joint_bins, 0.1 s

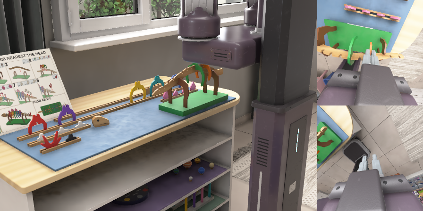R joints 71 -8 50 111 0 27 -43, 145 -440 1008, 0 0 -100, -47 -88 0, 16. L joints -52 50 17 75 1 37 52, 349 -188 920, 0 0 -100, 0 -100 0, 5. Torso joints 783. Base. Camera -695 1147 1280, 66 -68 -31, -72 -69 -2

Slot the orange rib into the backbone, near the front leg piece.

128 128 128 128 128 128 128 45 128 129 128 127 128 127 128 0 128 128 128 128
